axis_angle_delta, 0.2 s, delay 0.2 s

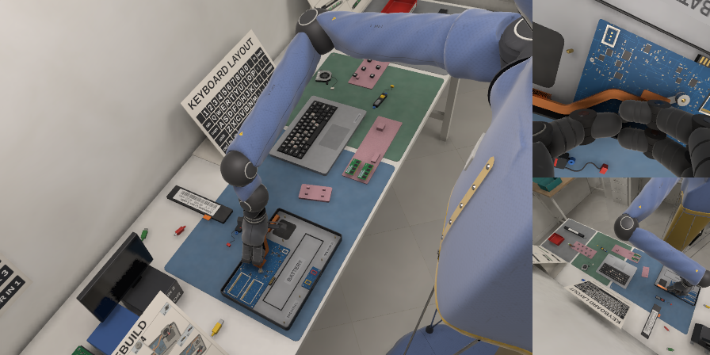R 659 -29 23, 11 5 -99, -14 99 3, 0, tips 0 -11 157, 15 7 159, -15 8 159. Base. Camera 208 581 1239, 33 -55 -77, -92 -35 -14

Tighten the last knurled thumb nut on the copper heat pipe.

position: 0.1 -0.3 0.0; rotation: 0.05 -0.02 -1.00 41.7; gripper: 0.0; thumb: 0.0 0.2 0.0; index: 0.0 0.1 0.0; middle: 0.0 -0.1 0.0
base: 0.0 0.0 0.0
